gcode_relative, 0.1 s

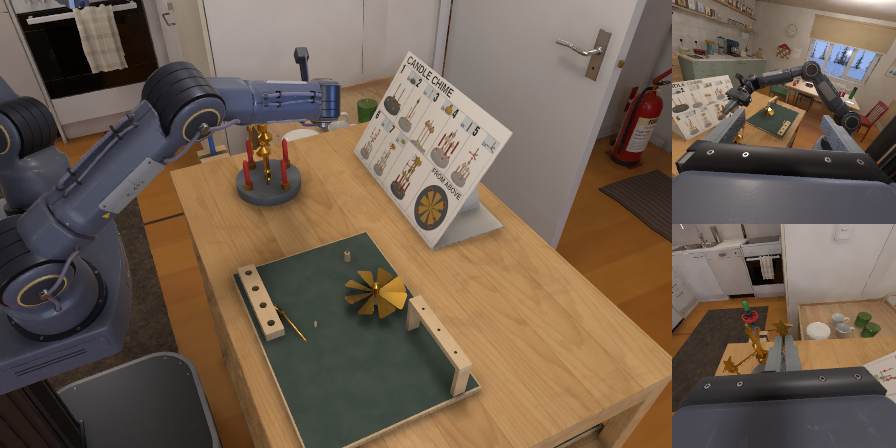R 596 97 249, -3 91 -41, 100 3 0, 3. L 282 293 459, 35 -93 -9, -92 -36 12, 110. Base. Camera 245 -930 827, 31 68 -66, 90 -43 -1

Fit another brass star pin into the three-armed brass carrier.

T1 G91 G1 X-0.9 Y-0.4 Z-6.6 A0.0 B0.0 C0.0 S4.8
